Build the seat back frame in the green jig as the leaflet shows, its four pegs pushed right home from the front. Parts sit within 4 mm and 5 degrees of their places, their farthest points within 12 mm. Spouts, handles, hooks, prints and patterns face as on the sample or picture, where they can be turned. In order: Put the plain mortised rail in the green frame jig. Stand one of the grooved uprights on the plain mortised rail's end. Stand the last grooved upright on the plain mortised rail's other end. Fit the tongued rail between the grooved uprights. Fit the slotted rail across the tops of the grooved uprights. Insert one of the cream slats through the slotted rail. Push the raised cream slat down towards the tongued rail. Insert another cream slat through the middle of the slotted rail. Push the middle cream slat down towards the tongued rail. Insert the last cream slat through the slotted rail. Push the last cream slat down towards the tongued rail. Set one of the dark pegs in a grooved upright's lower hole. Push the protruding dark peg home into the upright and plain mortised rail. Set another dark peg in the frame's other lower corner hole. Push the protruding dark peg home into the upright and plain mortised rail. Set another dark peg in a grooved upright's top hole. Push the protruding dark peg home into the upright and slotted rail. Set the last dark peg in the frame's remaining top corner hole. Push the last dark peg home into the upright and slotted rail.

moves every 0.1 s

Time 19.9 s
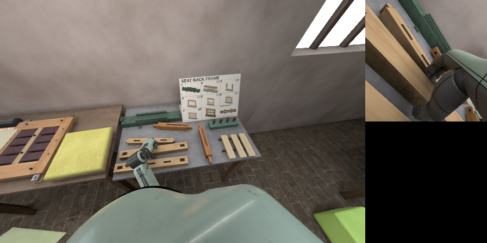C550 R455700349528594517480488597065t520514649i530599650m508598650r487549580e497670242 E460550

Rt500505500i500495500m500495500
Rt500509500i500492500m500492500
Rt500511500i500490500m500490500
Rt500504500i501500500m501500500
Rt500499500i501500500m500499500
Rt501514497i499493499m500492498r500500498
Rt502530492i498484497m499484495r500500496
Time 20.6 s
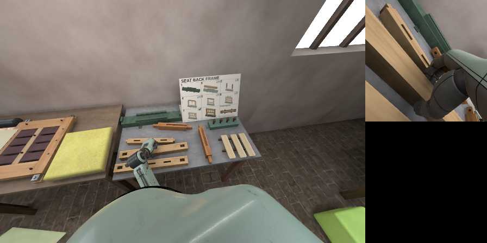C550 R455700349528594517480488597049t520523649i531591650m508591650r487549579e497670242 E460550

R500499500t504541487i498479495m499479493
R500494500r500500496
R500488500i498478495m499478493r500500497
R499481501t503538488i498480496m499480494r500500497
R500478500t502534491i499482497m500483495r500501497
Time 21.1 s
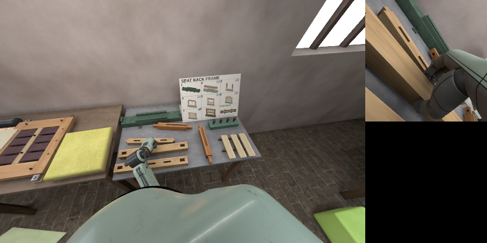C550 R455696349528594517480488597045t520524649i530589650m508588650r487549573e496670243 E460550

R499470500t501529492i499486497m500486496r500501497
R499464501500501500500t500524494i499488498m500488497r500501497
R497458503500501499500t500520496i499491499m499490498r500501497
R496453505500502499500t500517497i499492499m499492498
R494449508499503498500t499516497i499492499r500501498
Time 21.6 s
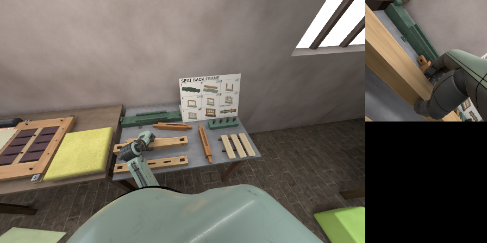C550 R454676351529594517481488597047t520523649i531589650m508589650r487550568e490669252 E460550

R493449511499504497500t499515497i499493498r499501499
R490450517499505497500t500518496i500492498
R487455523498506496500t500521496i500491498m500490497
R484467534498508495500t501525494i499489498m500489496
R483482543498508495500t501528493i499488498m500487496
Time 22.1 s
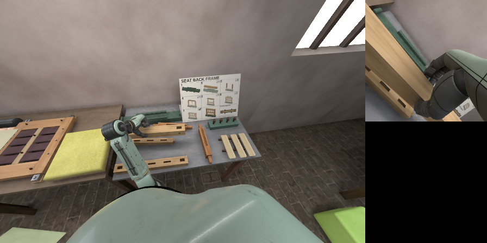C550 R448653362537592511491492599046t519523649i531588650m508589650r486551567e472660276 E460550

R484499547498506496500
R487511548499504498500i499487498
R490519546
R492523546501499502500
R493525545501497503500t501525494i498488497m499488496
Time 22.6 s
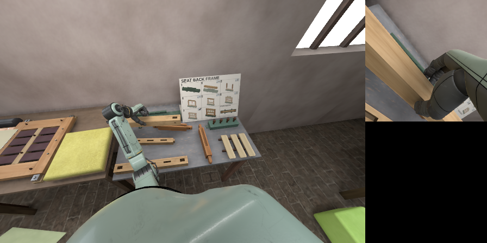C550 R442659387541591505498496600046t520523648i531588650m509589650r486551567e464649292 E460550

R495525545501496503500
R496524545502494504500t501524495i499489498
R497522545502493505500
R498520543502493505500t501527494i499488498
R498517539502494505500
